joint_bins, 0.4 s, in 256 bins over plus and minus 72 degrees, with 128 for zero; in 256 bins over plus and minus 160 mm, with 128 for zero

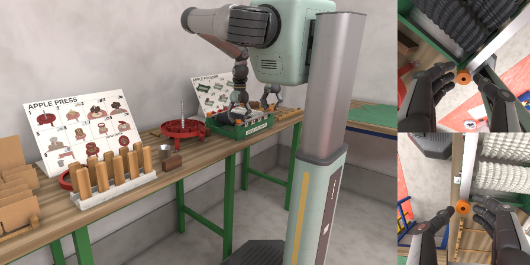R joints 96 85 -118 127 -72 -12 119, 335 -407 115, 0 0 -100, 98 20 -1, 35, tips 0 -27 145, 23 25 147, 0 25 146, -23 25 146. L joints 99 -12 -117 105 -61 1 -117, 335 -98 112, 0 1 -100, -78 -62 0, 36, tips 0 28 145, 23 -25 147, 0 -26 146, -23 -25 146. Torso joints 831. Base. Camera -423 928 499, 67 -66 -34, -70 -71 -1

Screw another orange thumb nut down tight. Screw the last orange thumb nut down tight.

129 126 127 127 129 128 42 70 128 128 128 128 128 128 128 128 128 128 128 128 118 133 136 127 116 121 207 72 128 128 128 128 128 128 128 128 128 128 128 128 129 128 128 128
